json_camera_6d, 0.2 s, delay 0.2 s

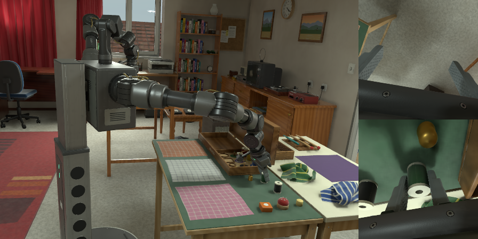R 396 264 1422, 33 88 33, -21 -27 94, 32. L -307 -229 1973, -5 96 27, -51 -26 82, 110. Base. Camera 642, 5 -96 -27
{"right": {"position": [0.396, 0.264, 1.422], "rotation": [-0.921, 0.378, -0.096, -0.209, -0.272, 0.939], "gripper": 0.032}, "left": {"position": [-0.307, -0.229, 1.973], "rotation": [-0.857, 0.097, -0.507, -0.514, -0.255, 0.819], "gripper": 0.110}, "base": [0.000, 0.000, 0.000]}

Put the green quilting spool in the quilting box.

{"right": {"position": [0.396, 0.253, 1.419], "rotation": [-0.921, 0.379, -0.095, -0.209, -0.273, 0.939], "gripper": 0.026}, "left": {"position": [-0.307, -0.229, 1.973], "rotation": [-0.857, 0.097, -0.507, -0.514, -0.255, 0.819], "gripper": 0.110}, "base": [0.000, 0.000, 0.000]}
